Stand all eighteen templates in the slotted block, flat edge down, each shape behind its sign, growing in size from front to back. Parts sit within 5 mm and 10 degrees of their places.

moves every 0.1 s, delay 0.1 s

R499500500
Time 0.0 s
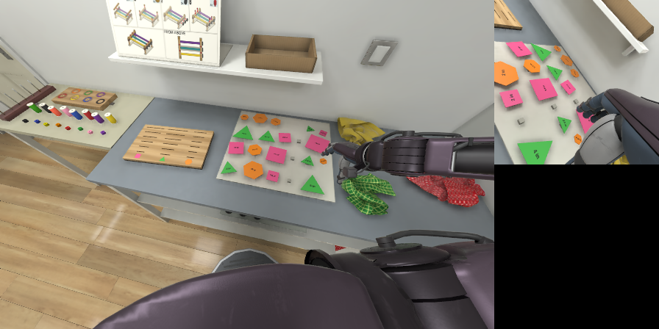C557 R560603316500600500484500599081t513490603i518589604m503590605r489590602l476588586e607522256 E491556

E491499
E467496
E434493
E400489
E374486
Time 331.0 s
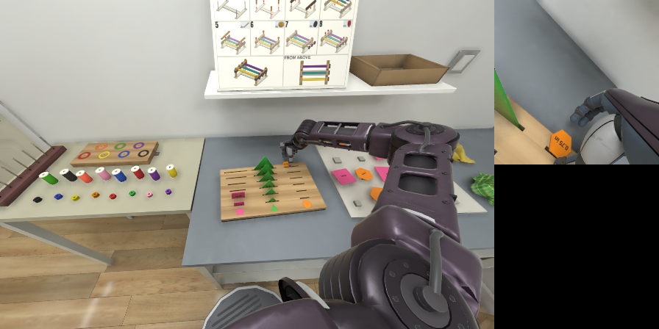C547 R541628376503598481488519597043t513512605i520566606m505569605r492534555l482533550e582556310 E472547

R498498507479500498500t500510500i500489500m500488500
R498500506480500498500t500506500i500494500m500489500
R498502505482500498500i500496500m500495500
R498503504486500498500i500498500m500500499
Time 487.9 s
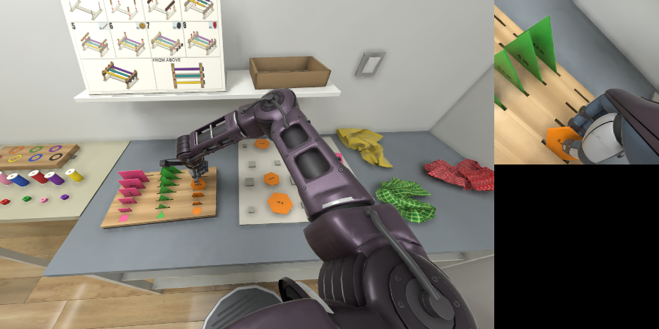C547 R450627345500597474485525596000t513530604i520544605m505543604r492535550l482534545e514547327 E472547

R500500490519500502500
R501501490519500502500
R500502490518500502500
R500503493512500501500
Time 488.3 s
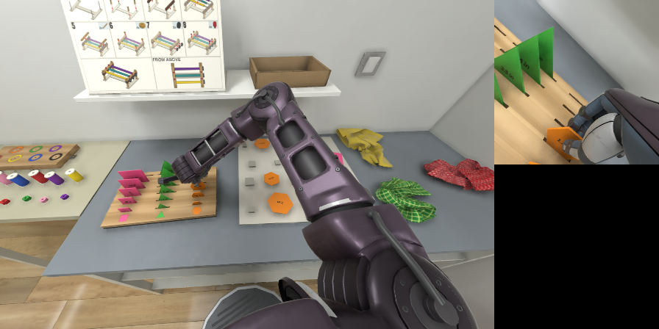C547 R450627342496600500484500599000t513530604i520544605m505543604r492535550l482534545e511545327 E472547

R499503496
hold
hold
R500500499
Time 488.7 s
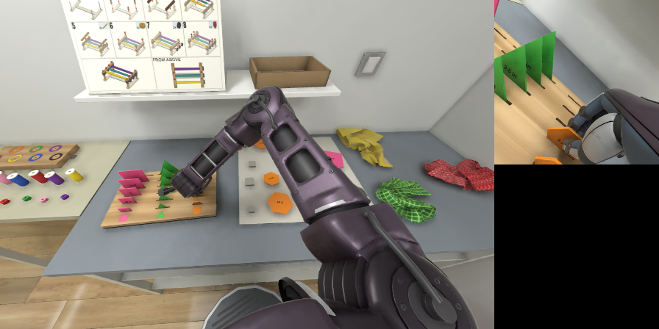C547 R450628341495599510484489598000t513530604i520544605m505543604r492535550l482534545e509546326 E472547

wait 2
Rt500501500i500499500
R500499499t500499500i500499500m500500501
Rt500498500i500502500m500502500
Rt500496500i500505500m500505500
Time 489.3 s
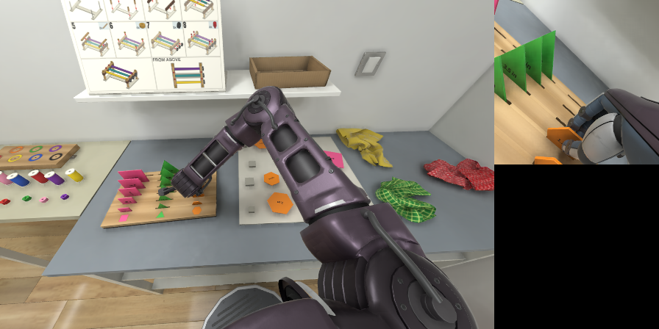C547 R450628341495599510484489598001t513529604i521544605m505543605r492535550l482534545e509546326 E472547

hold
Rt500499500i500506500m500506500r500500502l500500501
Rm500504501l500499503
Ri500503500m500503501r500500503l500499503
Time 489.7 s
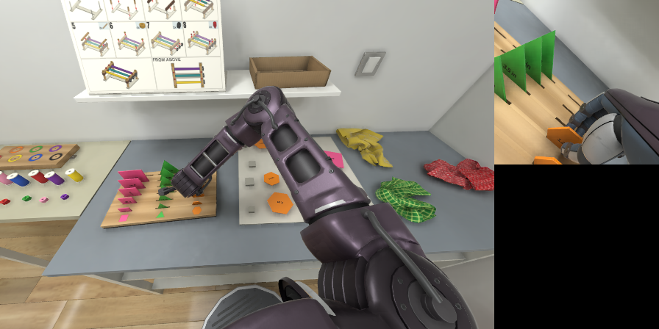C547 R450628341495599510484489598010t513527604i520549605m505549604r492535551l482534546e509546326 E472547

Rl500499503
Rm500501500r500500502
R500498499m500501500
R500496499r500500501l501500501
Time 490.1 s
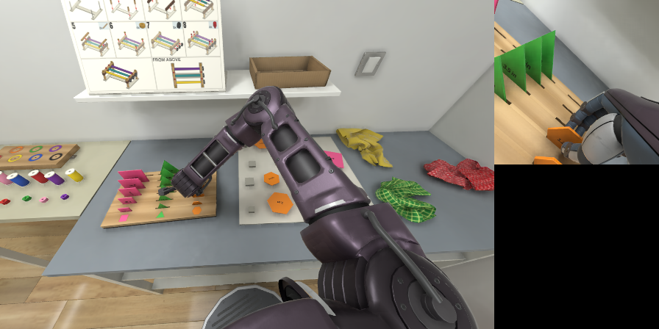C547 R450628341495599510484489598011t513527604i521551605m505551605r492535554l482532549e509546326 E472547

R499494499i499500500
R499494499r500499501
R499494499
R500494499
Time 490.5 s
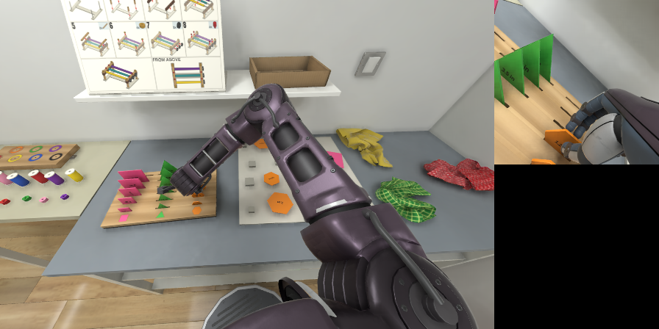C547 R450626341495599510484489598012t513527604i520551605m505552605r492534555l482532550e509545326 E472547

R502493499t500487500i500513500m500513500
R505491500t500475500i500523500m500524500
R513489502500501500500t500468500i500534499m500531500
R523488506500502500500t500475499i500525499m500527499
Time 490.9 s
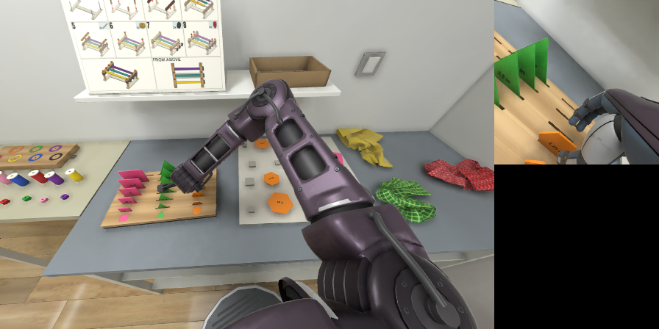C547 R452623341495599510484489598044t513512605i520567606m506568606r492534555l482532550e511543326 E472547

R535490509499503500500t500483498m500516499
R546494513499504500500i500505499
R553499514499505500500e548494503
R555501515499505499500
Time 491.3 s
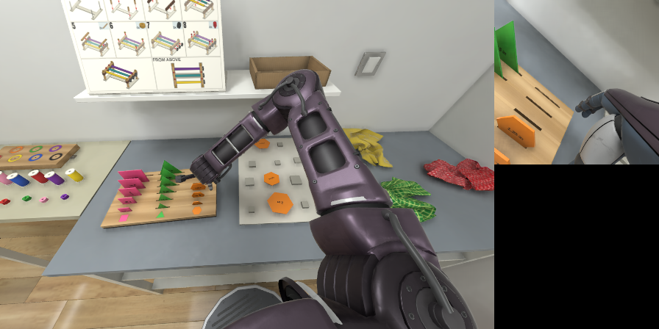C547 R467620346495599509489490599081t513490603i520588605m506589605r492534555l482532550e524540328 E472547

R555501515499505499500e557505498
R555501515499505499500e562515494
R556502515499505499500e563518489
R556502515499505499500e564521483
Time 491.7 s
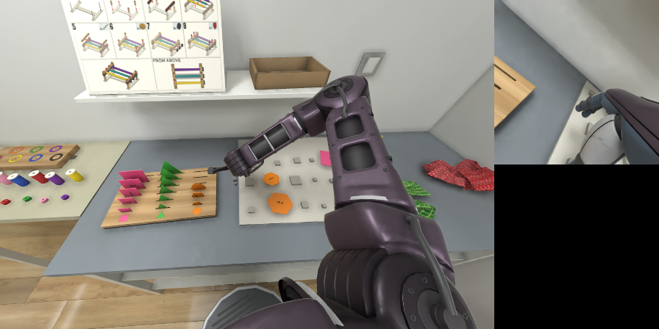C547 R489621352497600508496492600081t513489603i520589604m506589605r492534555l482532550e546541327 E472547

R555502516499505499500e559522479
R556502516499505499500e556523474
R555502516500505500500e551517471
R555502515500505500500e545516470
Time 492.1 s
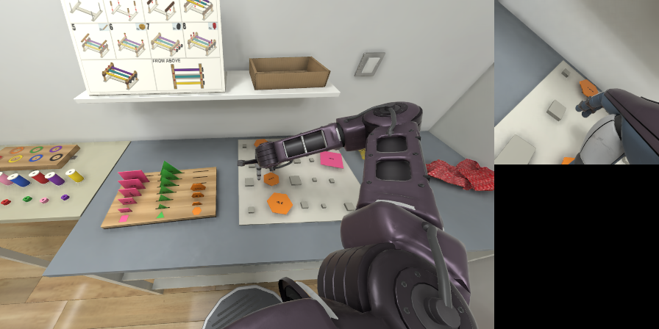C547 R511622359498600506502494600081t513489603i520589604m506589605r492534555l482532550e569550319 E472547

R556501516500505499500
R556501516499505499500
R555502516499505500500
R556502516499505500500
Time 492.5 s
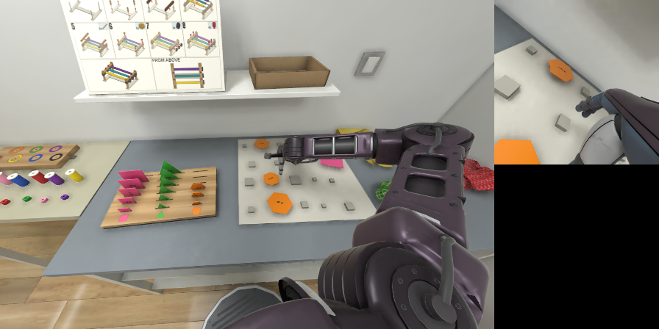C547 R534623366499600505509495599081t513489603i520589604m506589605r492534555l482532550e585554308 E472547

R556502516499505499500
R555501516499505499500
R555501516499505500500
R555502515500505500500
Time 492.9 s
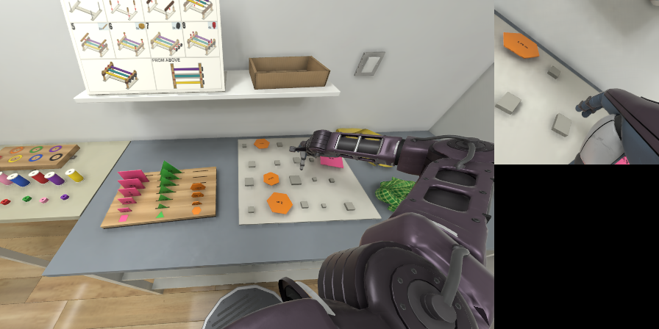C547 R556624373499600504516496599081t513489603i520589604m506589605r492534555l482532550e592556299 E472547

R555503515500505499500
R554505516499505499500
R552507516499505499500
R547509514500504500500
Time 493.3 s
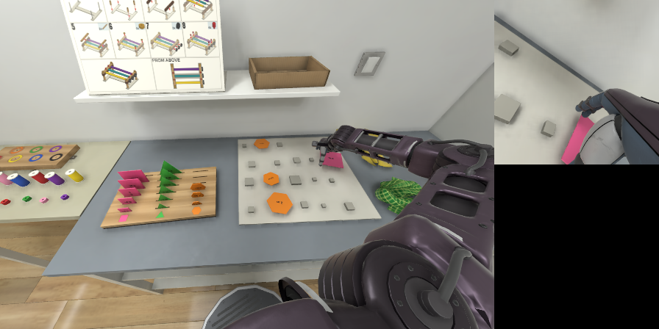C547 R578625379500600502522498597081t513489603i520589604m506589605r492534555l482532550e595557296 E472547

R538509511500503500500
R526508507500502499500
R515505504500502499500
hold
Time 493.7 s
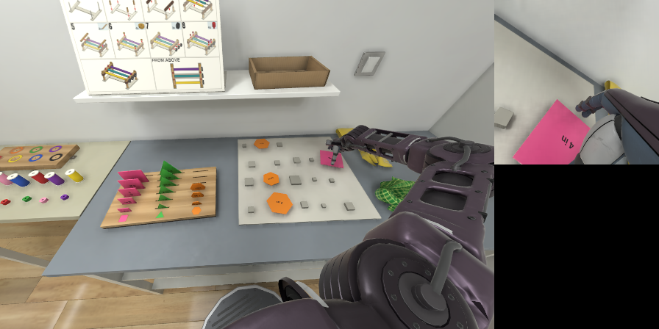C547 R592629383500600502526498597081t513489603i520589604m506589605r492534555l482532550e593558298 E472547

hold
hold
hold
hold
R498500499
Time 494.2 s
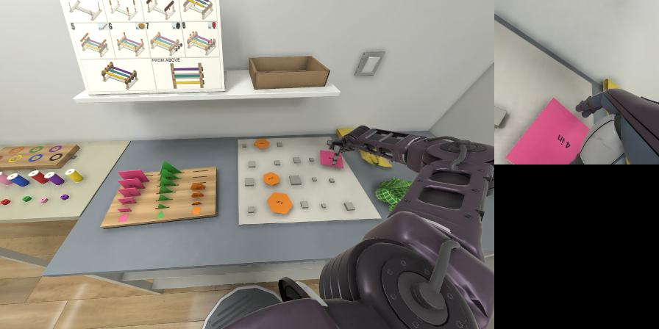C547 R593629384500600502527498596081t513489603i520589604m506589605r492534555l482532550e592558299 E472547

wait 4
Ri500501500
Rt500498499i500504498m500502499r500500501
Rt500491496i499511495m499508497r499501513l500499504
Rt499485491i499519488m498512493r497521536l499505524
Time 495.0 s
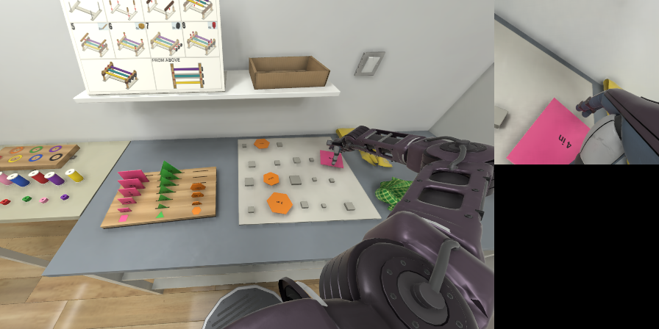C547 R593630384500600502527498596081t513488603i520590604m506590604r492534556l482532550e592558299 E472547

Rt499483488i498518487m498514491r496556538l495534538
Rm499514490r499572519l490566522
Rt501494494i499507493m499510492r500555500l492567497
Rt501497497i500503497l495542481
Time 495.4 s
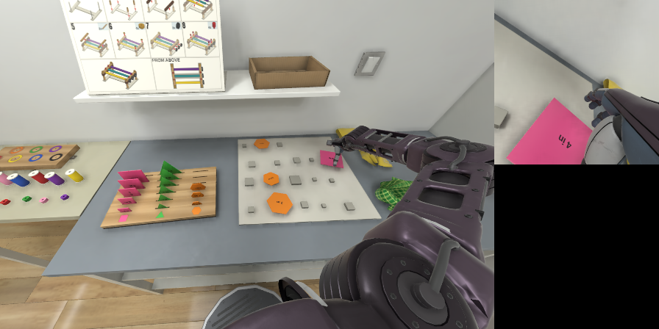C547 R593630384500600502527498596081t512471591i518608592m504607594r488592596l475578589e592558299 E472547

Rr501511494l500515486
R499500499t500502502i500492506m500495504r500498503l503497503
R499504499t500510508m500490508r500497503l502498502
R499508500500499500500i500492506m500495505l502497503
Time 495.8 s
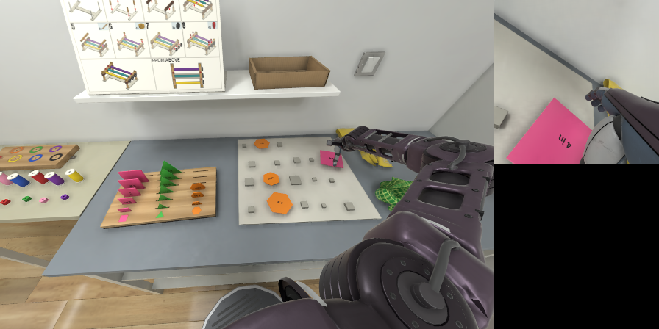C547 R593630384500600502527498596081t513470590i518607593m503608593r490607591l475602574e592558299 E472547

R499511500t500503503i500494504m500495504r500495503l501497503
R499511500500499499500l501498503
R499509500t500498499i500498501r500497502
R499505500t500502501
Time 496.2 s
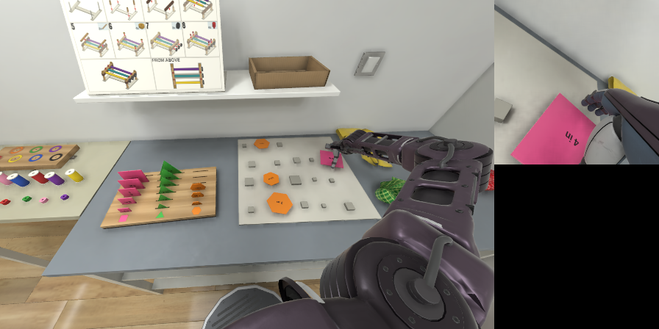C547 R593634384500600502525498597081t513476596i518600598m503601598r490601595l476598578e591558301 E472547

Rt500501500i500499500m500499500
Rt500504502i500497502m500498501
Rt500501501i500501500m500499500
Rt500504502i500499501
Rt500500501i500501499m500501500
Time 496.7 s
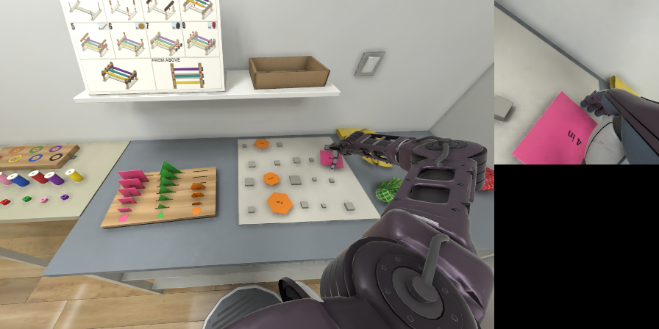C547 R593635384501600502525498597081t513479597i518598599m503599599r490600596l477597579e590559302 E472547

Rt500505502i500494503m500496503r500497503l500495504
R499500498t500504502i500495503
Rt500504502m500495503r500496503l500495504
Ri500496502m500495503r500494503l500493505
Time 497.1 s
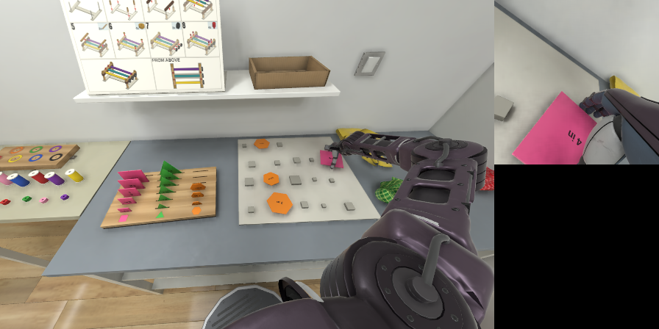C547 R593635384501600502525498597081t513483599i518594601m503596602r490598598l477591583e590559301 E472547

Rt500501501i500496503m500495503r500494503
Ri500496502m500495502r500494503
Rt500497498i500501500m500495502r500495502
R499499499500501500500t500497498m500495501r500495501
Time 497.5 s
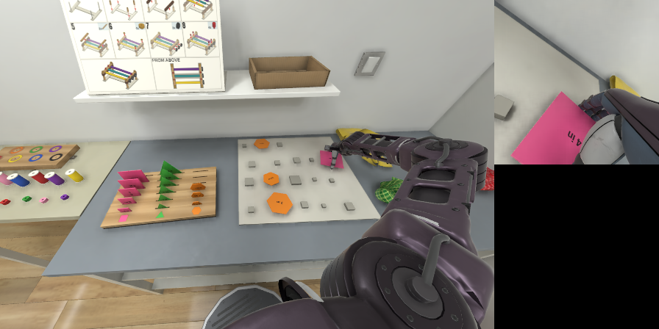C547 R593635384501600502525498597081t513483600i518592603m503591605r490591601l477585587e590559301 E472547

R499497499i500502499r500496500l500502499
R498494500m500495500r500495500l500503498
R499489499m500495500r500495500
R499485499m500495500r500494500
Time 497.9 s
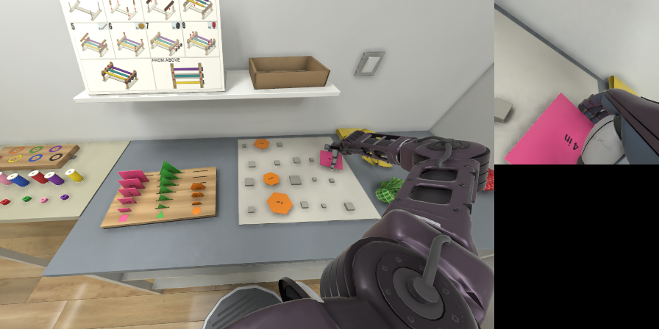C547 R593634384500600502526498596081t513481598i518593602m503585605r490585602l477587586e591559301 E472547

R500481499m500495500r500494500
R498479499m500495500r500494500
R499485499m500495500r500494500
Rm500495500r500494500
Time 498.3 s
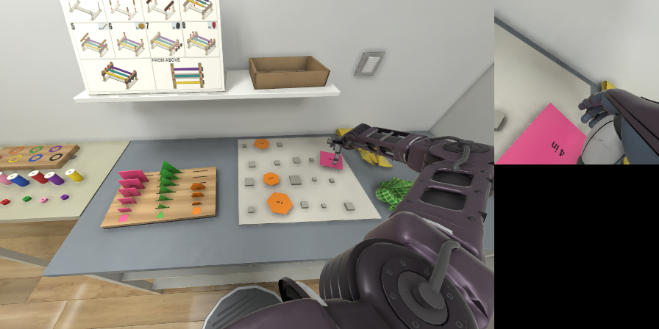C547 R593627384501600502526498596081t513481598i518593602m503579605r490578602l477586587e593558298 E472547

Rm500495500r500494500
Rm500495500r500495500
Rm500495500r500495500
Rm500495500r500495500
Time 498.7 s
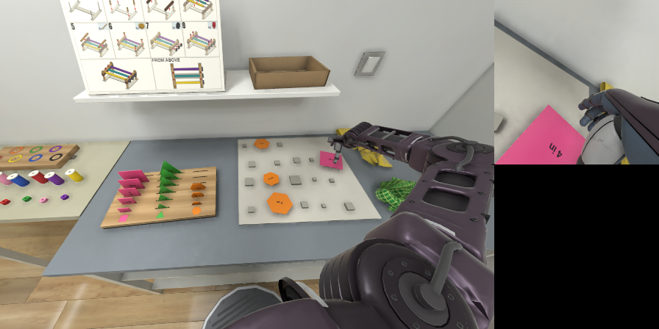C547 R593626384501600502526498596081t513481598i518593602m503573605r490571602l477586587e593557298 E472547

Rm500495500r500495500
Rm500495500r500495500
Rm500495500r500495500
Rm500495500r500495500
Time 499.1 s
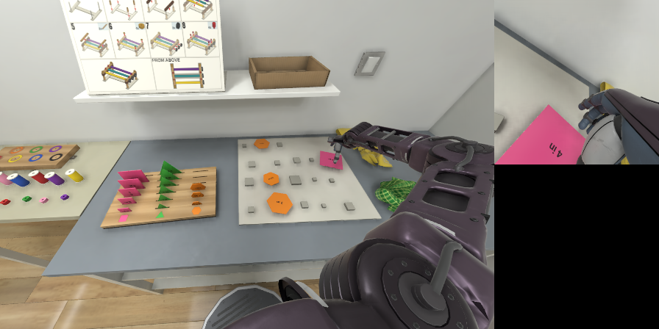C547 R593626384501600502526498596081t513481598i518593602m504567605r490565602l477586587e593557298 E472547

Rm500495500r500495500
Rm500495500r500495500
Rm500495500r500496500
Rm500495500r500496500
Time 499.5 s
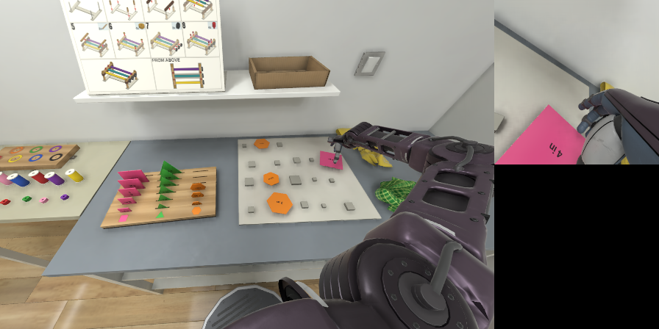C547 R593626384501600502526498596081t513481598i518593602m504561605r490559602l477587586e593557298 E472547

Rm500495500r499496500
Rm500495500r499496500
Rm500495500r500496500
Rm500495500r500495500
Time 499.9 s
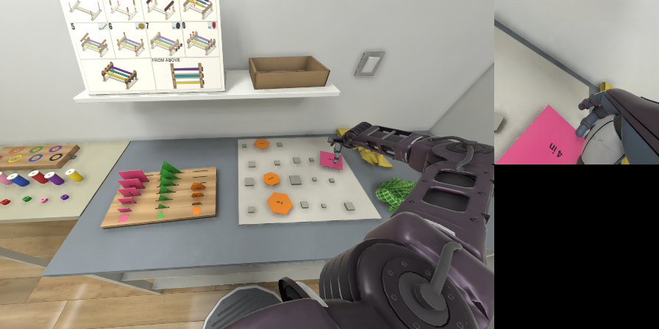C547 R593626384501600502526498596081t513481598i518593602m504555605r489554602l477587586e593557298 E472547

Rm500495500r500495500
Rm500495500r500495500
Rm500495500r500495500
Rm500495500r500495500
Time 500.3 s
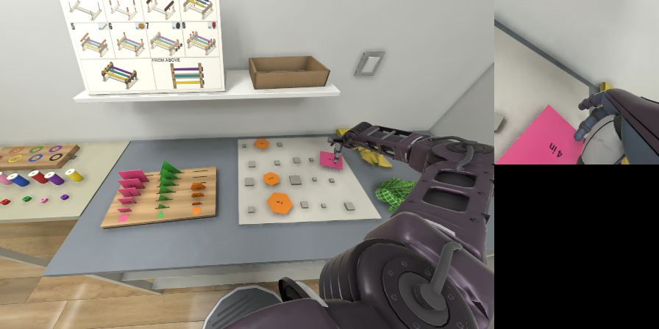C547 R593626384501600502526498596078t513481598i518593602m504549605r489549602l477587586e593557298 E472547

Rm500494500r500495500
Rt500502501i500497501m500499499r499505501l500499500
Rt500507503i500495502m500499499r500519500
Rt500505503i500494503m500498500r500502501l500496502
